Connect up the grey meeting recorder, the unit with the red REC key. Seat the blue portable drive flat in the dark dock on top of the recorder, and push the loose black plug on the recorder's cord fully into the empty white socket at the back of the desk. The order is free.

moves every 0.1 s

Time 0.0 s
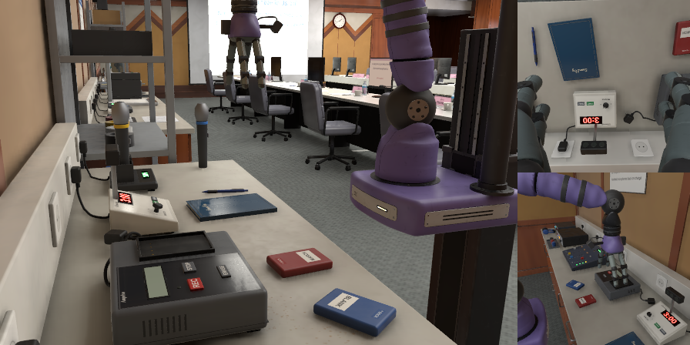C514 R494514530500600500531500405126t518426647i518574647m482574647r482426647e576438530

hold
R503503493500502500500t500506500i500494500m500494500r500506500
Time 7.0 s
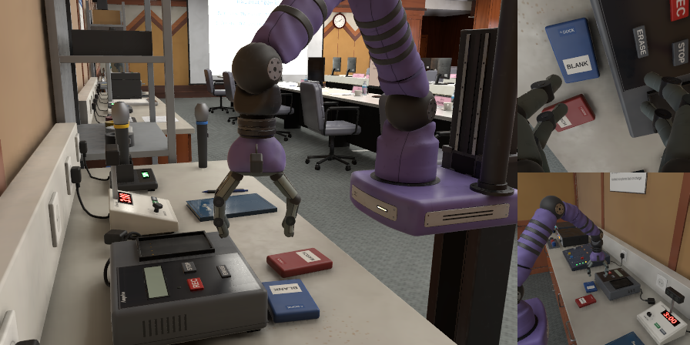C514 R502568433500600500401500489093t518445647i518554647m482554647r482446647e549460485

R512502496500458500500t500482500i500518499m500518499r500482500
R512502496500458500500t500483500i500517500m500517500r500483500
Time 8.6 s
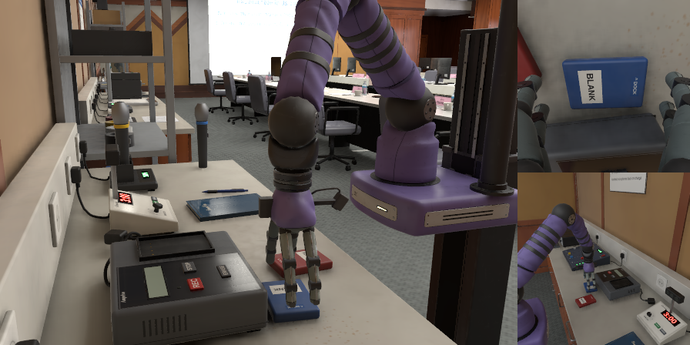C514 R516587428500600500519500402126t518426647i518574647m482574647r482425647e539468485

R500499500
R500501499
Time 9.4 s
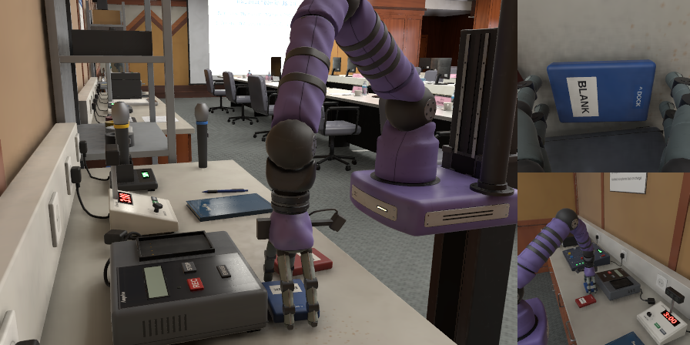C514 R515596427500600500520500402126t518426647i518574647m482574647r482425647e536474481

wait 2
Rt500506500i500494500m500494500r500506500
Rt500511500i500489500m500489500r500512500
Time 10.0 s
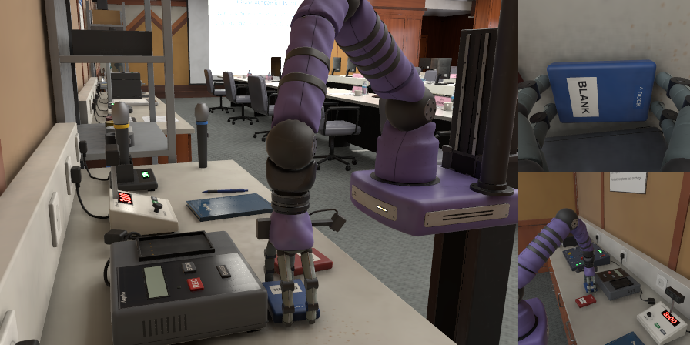C514 R515596427500600500520500402109t518437647i518562647m482562647r482437647e536474481

Rt500507500i500496500m500496500r500503500
Rt500499500i500499500m500499500r500501500
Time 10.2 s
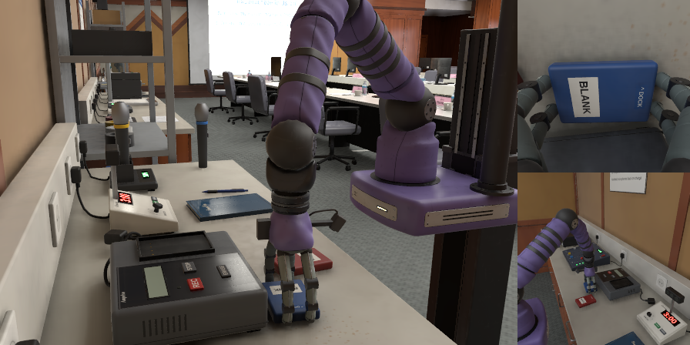C514 R515596427500600500520500402107t518439646i518562646m482562646r482438646e536474481

Rt500510503i500477502m500477502r500523502
Rt500526503i500453498m500453498r500546498
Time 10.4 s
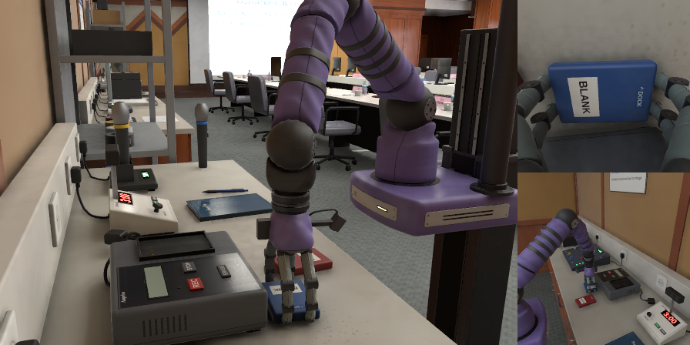C514 R515596427500600500520500402105t518438647i518559647m482559647r482439647e536474481

Rt500539499i500440490m500440490r500561490
Rt500539499i500442490m500442490
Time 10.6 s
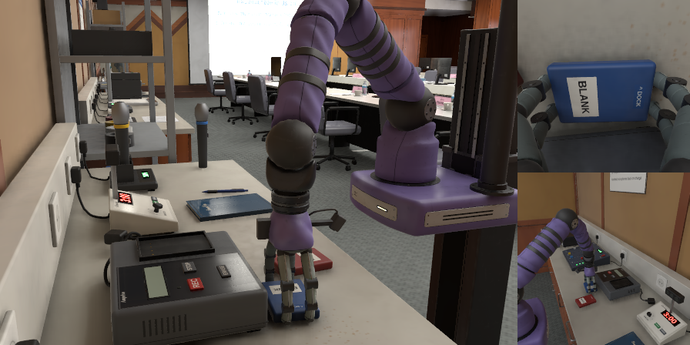C514 R515596427500600500520500402103t518439648i518558647m482558647r482439647e536474481

R501493500r500561490
R501480500
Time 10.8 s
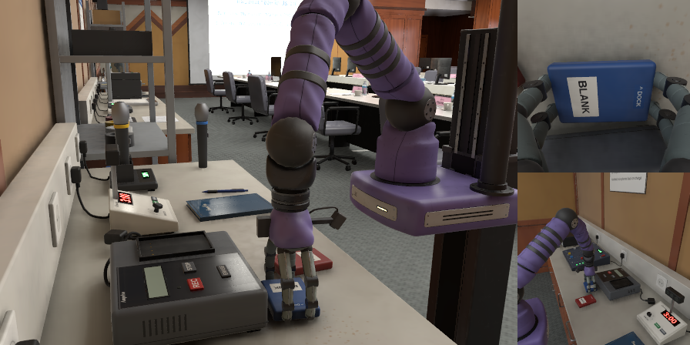C514 R515594427500600501520500402103t518439648i518558647m482558647r482439647e537473481

R500466500
R500454500
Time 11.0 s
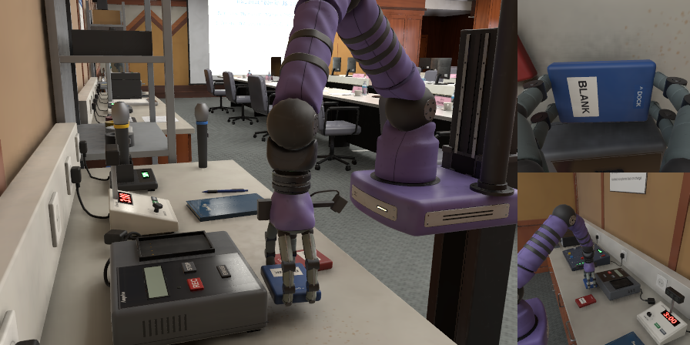C514 R515585427500600500520500402103t518439648i518558647m482558647r482439647e538469484

R496451502500502500500
R491452504500506500500
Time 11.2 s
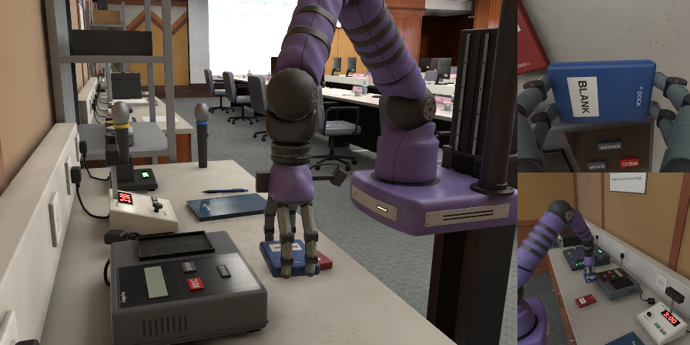C514 R514574427500600500518500402103t518439648i518558647m482558647r482439647e541464488

R480463509500514500500
R466479514500524500500
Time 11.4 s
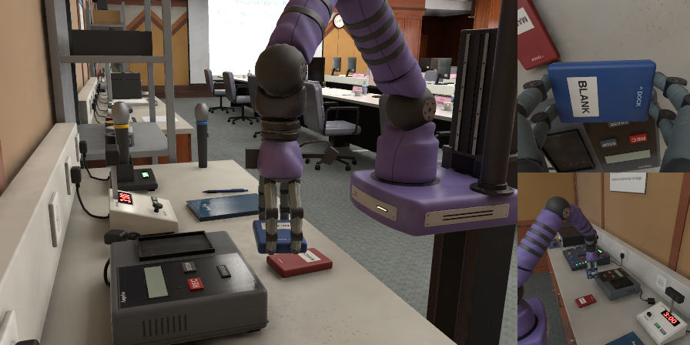C514 R509567430500600500504500400103t518439648i518558647m482558647r482439647e543461491

R459492517500532500500
R460497517500536500500
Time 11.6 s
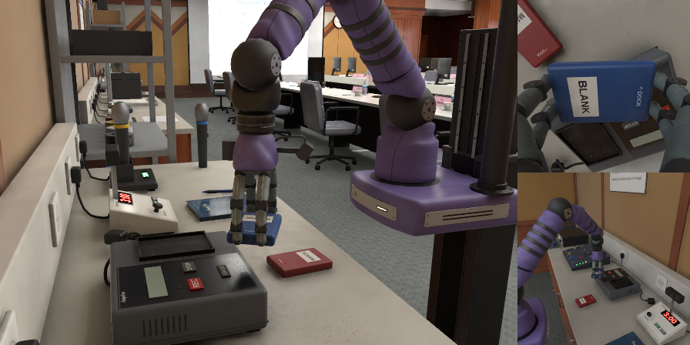C514 R499566433500600500478500402103t518439648i518558647m482558647r482439647e541462492

R463499516500537500500
R464499516500538500500
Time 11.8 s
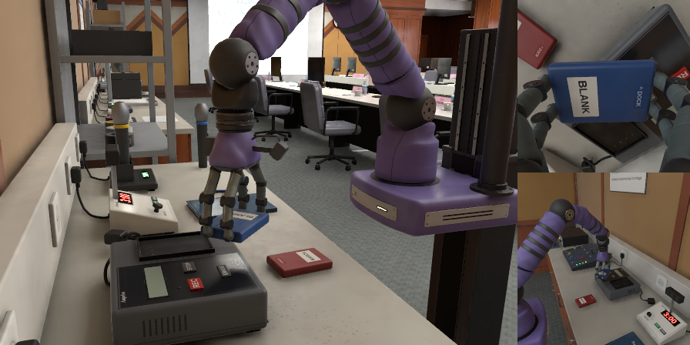C514 R491566437500600500452500413103t518439648i518558647m482558647r482439647e539463492

R464500516500538500500
R465499516500537501500
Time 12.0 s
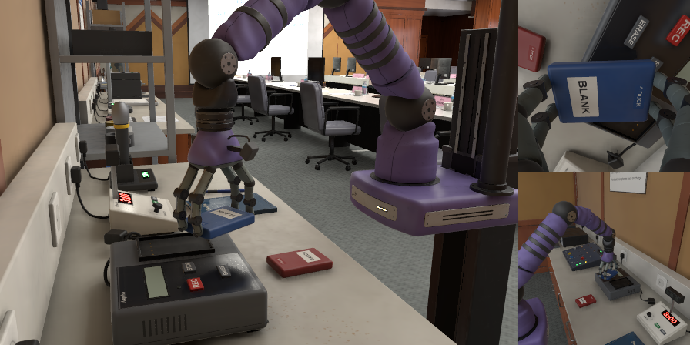C514 R483566440501600500428500430103t518439648i518558647m482558647r482439647e537465492

R465501516500536501500
R464503515500535500500
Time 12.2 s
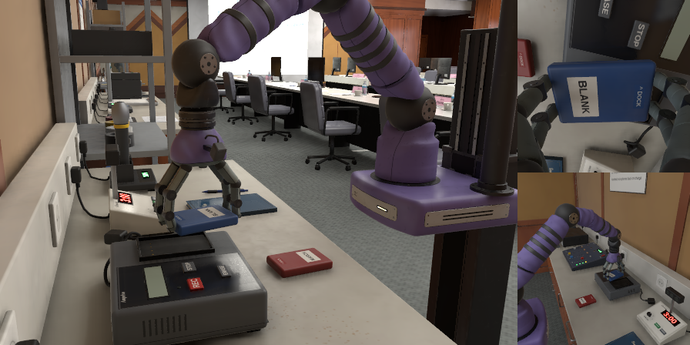C514 R475567443500600500412500452103t518439648i518558647m482558647r482439647e534468491

R466508514500527500500
R474514511500513501500
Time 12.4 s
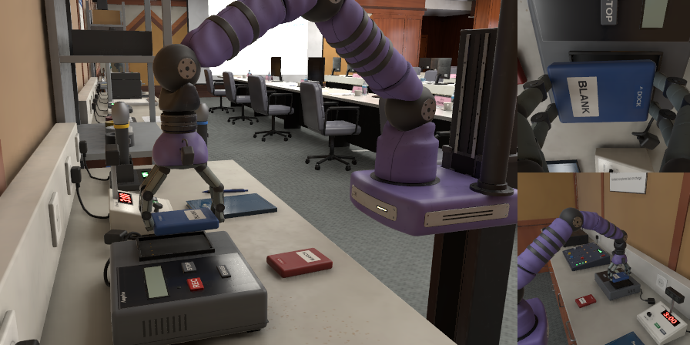C514 R468569446500600500405500469103t518439648i518558647m482558647r482439647e531472491

R485513507
R494506503
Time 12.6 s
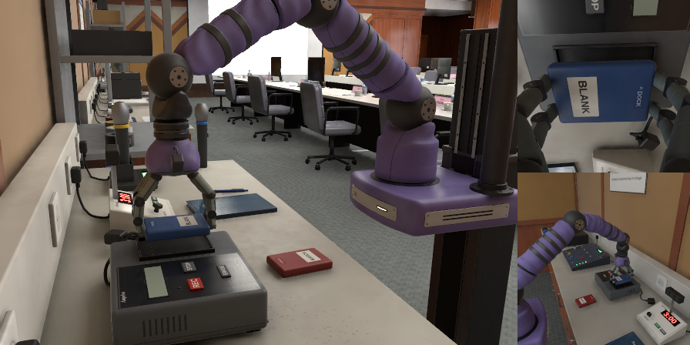C514 R465572447500600500405500469103t518439648i518558647m482558647r482439647e528474491

hold
hold
R501499500500500500500
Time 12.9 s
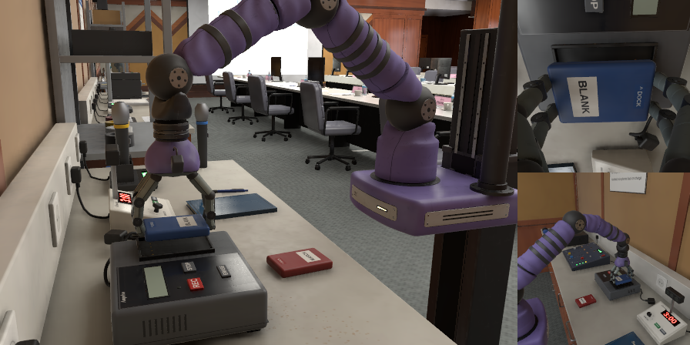C514 R466572447500600500405500469103t518439648i518558647m482558647r482439647e528475491

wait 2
R501498500
hold
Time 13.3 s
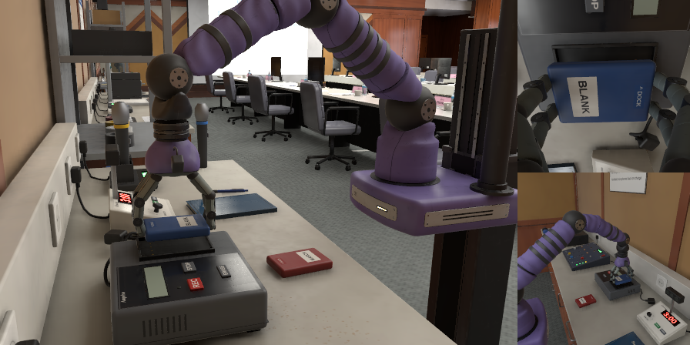C514 R466572447500600500405500469103t518439648i518558647m482558647r482439647e528474491

hold
hold
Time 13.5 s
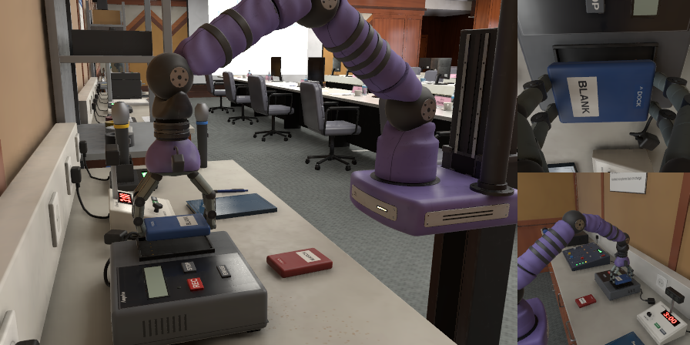C514 R466571447500600500405500469103t518439648i518558647m482558647r482439647e528474491

R499506498
R499512496
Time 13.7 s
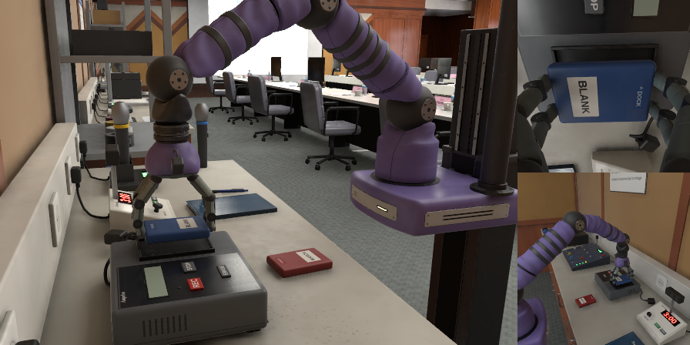C514 R466573447500600500405500469103t518439648i518558647m482558647r482439647e528475490

R499514496
R500511498
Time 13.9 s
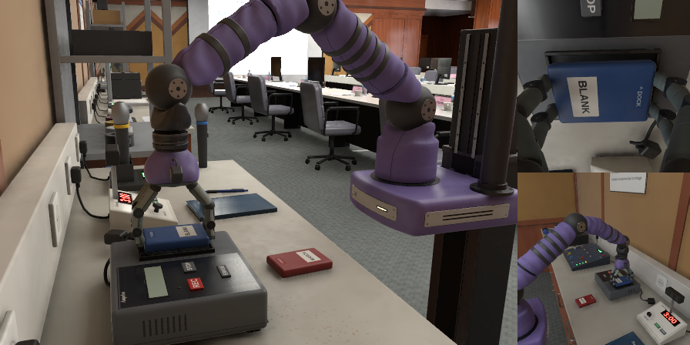C514 R465577446500600500405500469103t518439648i518558647m482558647r482439647e527477489

R500506500
hold
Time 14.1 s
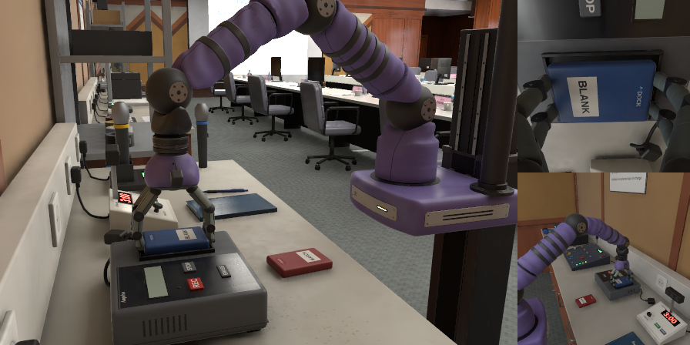C514 R465577446499600500405499469103t518439648i518558647m482558647r482439647e527478489

hold
Rt500519502i500470500m500470500r500533501
Rt500499500i500500501m500500501r500500501
Ri500501500m500501500r500499500
Rt500499500i500501500m500501500r500499500
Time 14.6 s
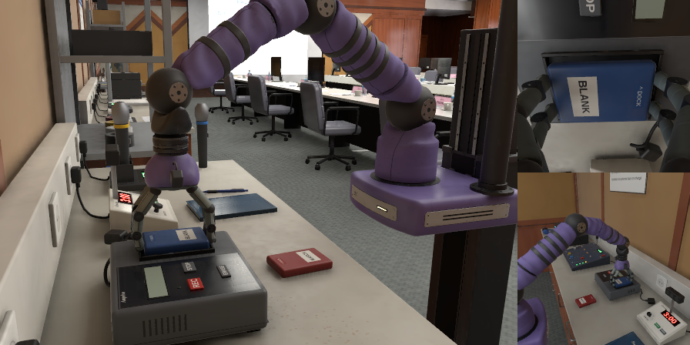C514 R465577446500600500405500469107t518437647i518560647m482560647r482437647e527478489

Rt500499500i500501500m500501500r500499500
R501500500t500498500i500502500m500502500r500498500
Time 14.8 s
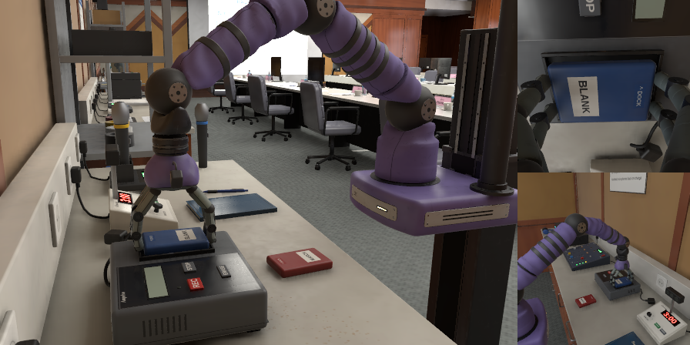C514 R465577446500600500405500469109t518436647i518561647m482561647r482437647e526478489

Rt500493499i500507500m500507500r500493500
Rt500493499i500507500m500507500r500493500
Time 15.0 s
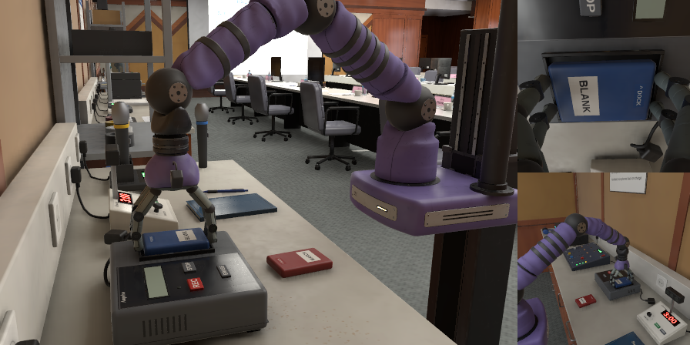C514 R465577446500600500405500469114t518434647i518564647m482564647r482434647e527478489

Rr500496500
Rt500500499r500501500
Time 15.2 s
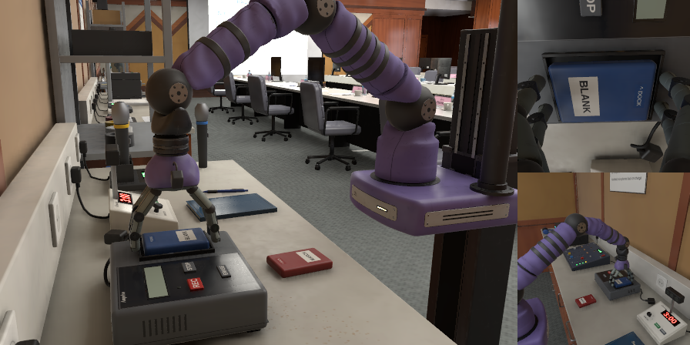C514 R465578446500600500405500469123t518429647i518569647m482569647r482429647e527478489

R500495500t500502500
R500488500
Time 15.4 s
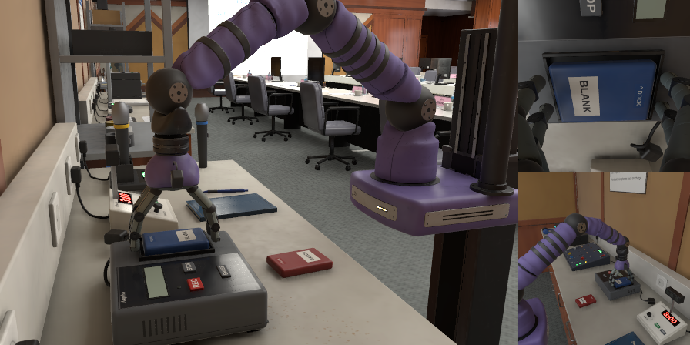C514 R465577446500600500405500469122t518431646i518569647m482569647r482431647e527477489

R500482501
R499479503
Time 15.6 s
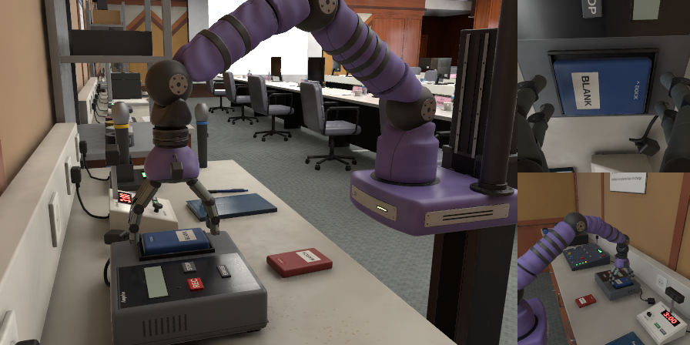C514 R465573446500600500405500469122t518431646i518569647m482569647r482432647e528476490

R499482504
hold
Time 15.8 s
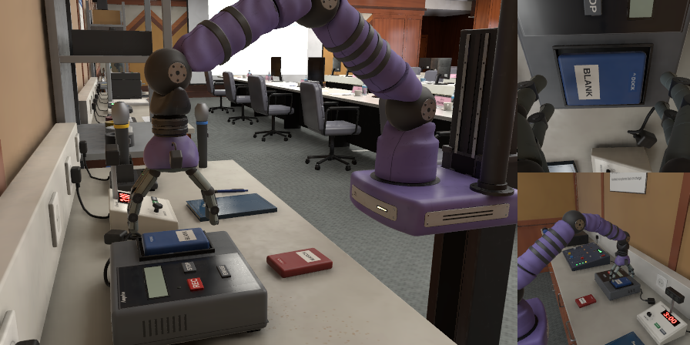C514 R465569447500600500405499469122t518431646i518569647m482569647r482432647e528474491

R500498500
hold
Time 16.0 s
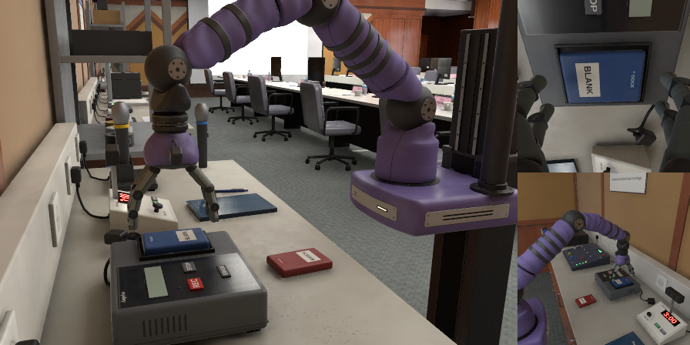C514 R465568447500600500405500469122t518431646i518569647m482569647r482432647e529474491

hold
R496500506500510499500t500505500i500496500m500496500r500505500
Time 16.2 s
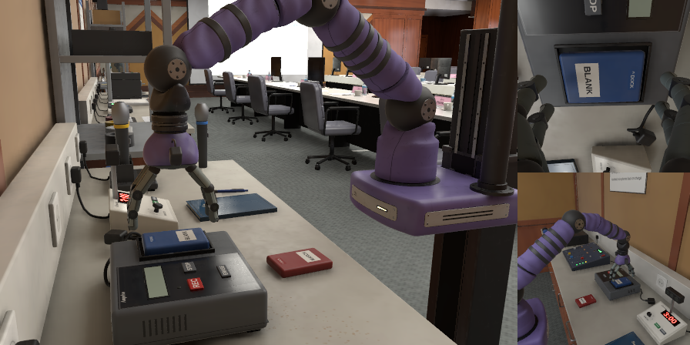C514 R465568447500600500405500469122t518431646i518569647m482569647r482432647e529474491

R491500513500521499500t500511500i500490500m500490500r500511500
R486500520500530499500t500511500i500489500m500490500r500511500
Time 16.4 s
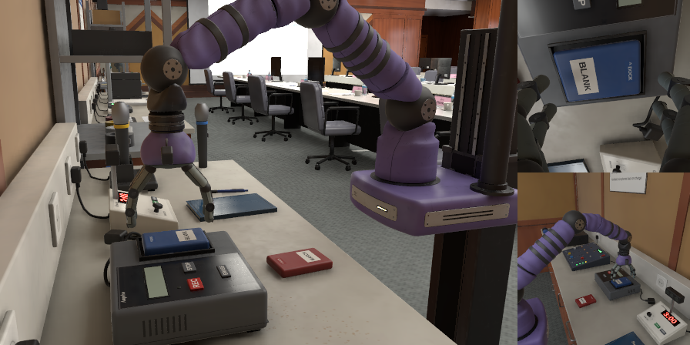C514 R463569449501600500401501484111t518437647i518564647m482564647r482437647e528475491

R483499524500537499500t500508500i500490499m500490499r500511499
R481499525500540499500t500505500i500490499m500490499r500511500
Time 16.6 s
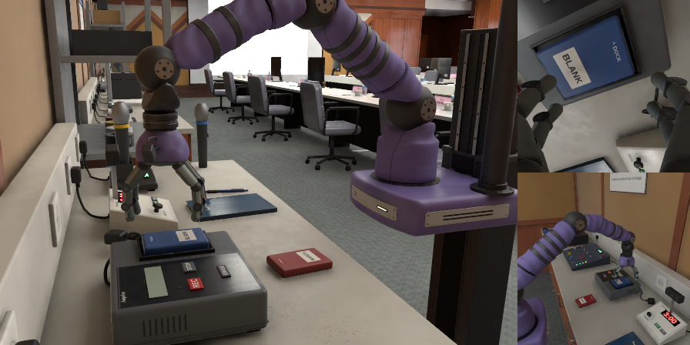C514 R459568454501600500401501512098t518443647i518557647m482558647r482444647e527475492

R482500524500540498500t500504500i500489500m500490500r500512500
R483502522500540498500t500505500i500488500m500488500r500512500
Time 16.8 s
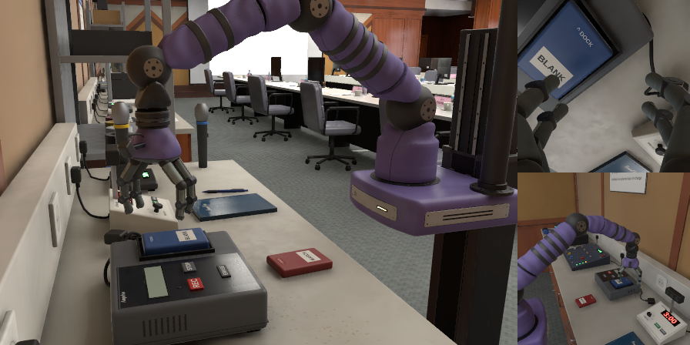C514 R455568460502600499409503542089t518446647i518551647m482551647r482451647e525477493

R482503520501541499500t500507500i500488500m500488500r500512500
R481502519501541499500t500508500i500490500m500489500r500505500
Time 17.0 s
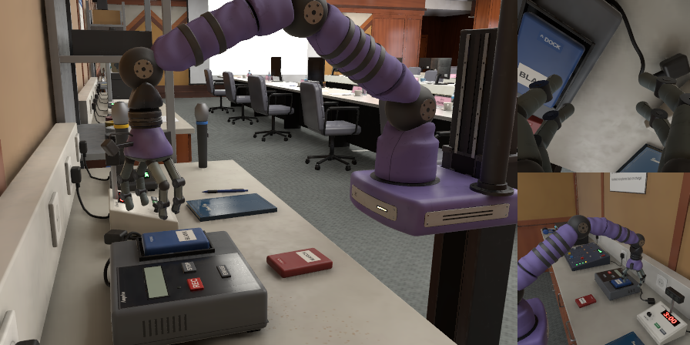C514 R451569464503600499426503568078t518450647i518543647m482544647r482458647e523480493

R482503519501540498500t500509500i500495500m500495500r500505500
R480503519502540498500t500509500i500497500m500496500
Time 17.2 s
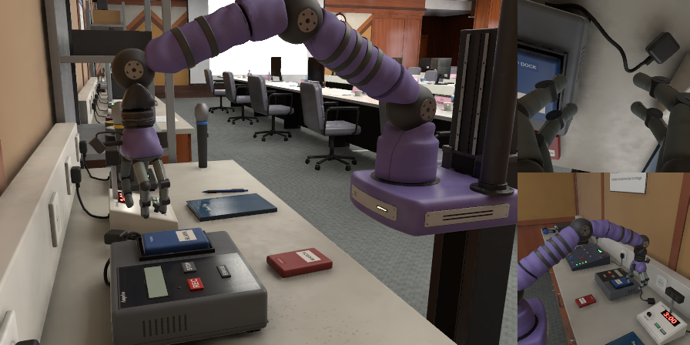C514 R447570468504600498450504587068t518455647i518539647m482539647r482460647e520483493

R479504519502540498500t500499500m500499500r500501500
R476509521502540499500t500508499i500482497m500482497r500517497
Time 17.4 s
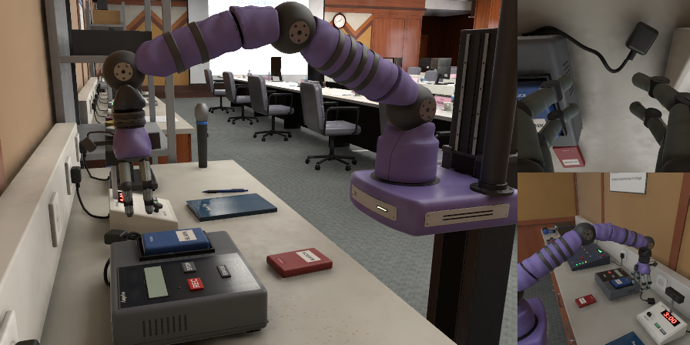C514 R442571472506600499479503598063t518459647i518538647m482538647r482462647e517488494

R474513523502538499500t500502500i500499500m500499500r500501500
R477512519501531499500t500505500
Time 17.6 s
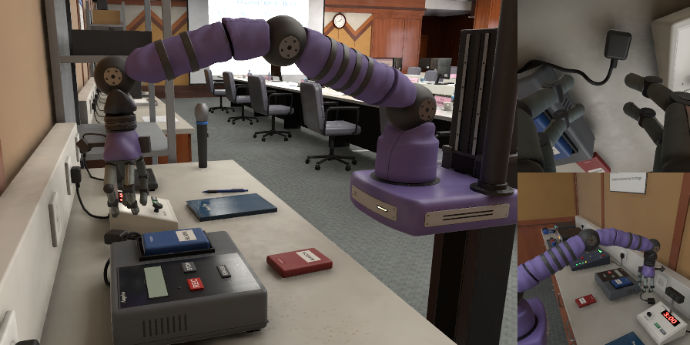C514 R437573477506600499508501600051t518462646i518529646m482529646r482470645e513495496

R483509514501522499500t500501500
R491505508501512499500t500501500
